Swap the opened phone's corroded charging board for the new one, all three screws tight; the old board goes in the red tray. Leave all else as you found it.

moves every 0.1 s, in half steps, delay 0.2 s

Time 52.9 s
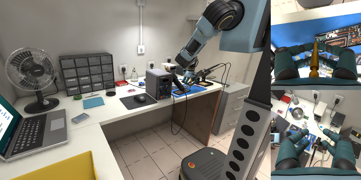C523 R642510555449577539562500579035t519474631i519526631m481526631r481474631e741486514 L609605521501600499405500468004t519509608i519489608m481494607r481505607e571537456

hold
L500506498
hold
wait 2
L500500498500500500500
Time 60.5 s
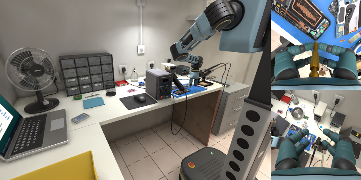C523 R642510555449577539562500579035t519474631i519526631m481526631r481474631e741486514 L615605516500600500512500599004t519510609i519489609m481494607r481506607e565528463

L487504517500348500500
L485506515500346500500
L479504511500346500500
L476504508500346500500
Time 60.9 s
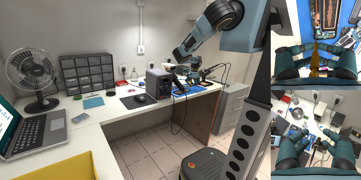C523 R642510555449577539562500579035t519474631i519526631m481526631r481474631e741486514 L614605519500600500443501582004t519510609i519489609m481494607r481506607e568531461

L476504504500348502500
L476504500500356502500
L482506497500394502500
L488504497502438500500
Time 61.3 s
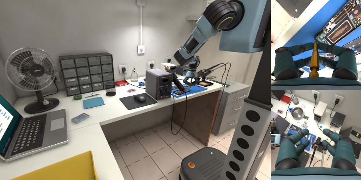C523 R642510555449577539562500579035t519474631i519526631m481526631r481474631e741486514 L611605521500600499400500503004t519510609i519489609m481494607r481506607e570535458

hold
hold
hold
hold
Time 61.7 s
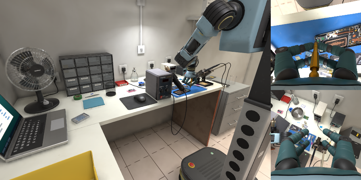C523 R642510555449577539562500579035t519474631i519526631m481526631r481474631e741486514 L609605521500600500405500468004t519510609i519489609m481494607r481506607e570536457

L500500498500500500500
hold
hold
hold
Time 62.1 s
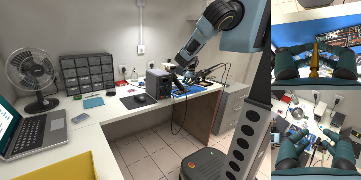C523 R642510555449577539562500579035t519474631i519526631m481526631r481474631e741486514 L609605521501600500406500467004t519510609i519489609m481494607r481506607e570536456

L500498498
hold
hold
Lm500504497r500496497
L500500498t500497498i500506496m500503498r500497498
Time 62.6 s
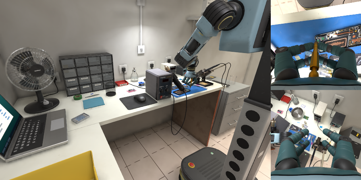C523 R642510555449577539562500579035t519474631i519526631m481526631r481474631e741486514 L609605521500600500405500467004t519510609i519489609m481494607r481506607e570536456

L498504496t500499499i500502499m500500499r500500499
L498506496500502500500t500501500i500499500m500497500r500503500
Lt500503500i500496500m500495500r500505500
L500506498500514502500t500504500i500496500m500495500r500505500
